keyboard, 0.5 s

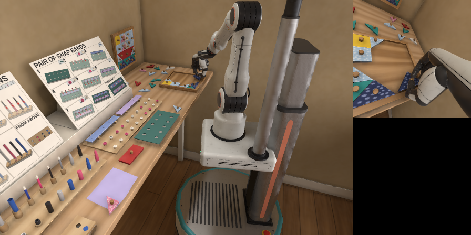R 137 607 1432, -2 100 4, -50 -5 87, 0, tips 24 51 155, 26 81 157, 9 62 99, -14 58 88, -30 57 80. Base. Camera 640, 0 54 84, 100 0 0

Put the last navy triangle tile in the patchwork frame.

> a2 f7 s1 k1 e1
